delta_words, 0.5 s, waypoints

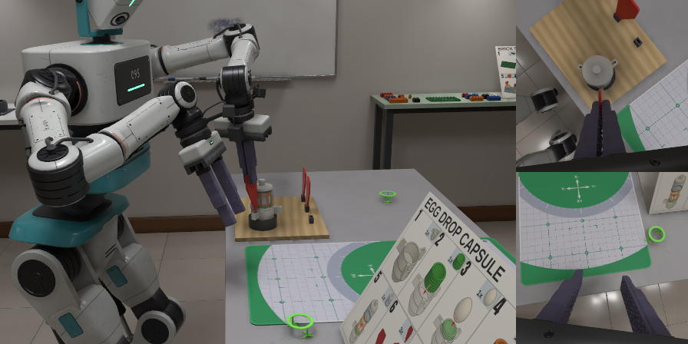R -56 423 1103, 41 91 -9, -23 0 -97, 60. L -25 426 1353, 11 97 22, 89 0 -45, 3. Base. Camera 589, 0 29 96, 100 1 0

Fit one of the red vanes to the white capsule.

L left 1 down 4 near 1 tipaway 0 close 3 B500500500
